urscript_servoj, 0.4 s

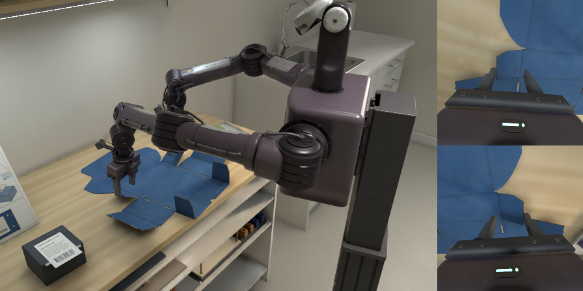R joints 96 30 -115 62 -70 18 133, 610 -246 54, 1 7 -100, -15 -99 -7, 60. L joints 93 0 -117 43 -65 20 130, 654 43 55, 11 -8 -99, -14 -99 7, 61. Torso joints 742. Base. Camera -35 983 850, 31 -81 -49, -93 -36 1
servoj([1.6815, 0.5191, -2.0115, 1.0762, -1.2233, 0.3125, 2.3131]) # right
rq_move(115) # right
servoj([1.6301, 0.0064, -2.0397, 0.7517, -1.1290, 0.3491, 2.2706]) # left
rq_move(114) # left
set_torso([0.742])
set_base([0.000, 0.000, 0.0000])

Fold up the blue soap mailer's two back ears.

servoj([1.7149, 0.5443, -1.9596, 1.1235, -1.1769, 0.4029, 2.3534]) # right
rq_move(117) # right
servoj([1.6492, 0.0384, -1.9314, 0.7904, -1.1108, 0.4055, 2.2849]) # left
rq_move(116) # left
set_torso([0.739])
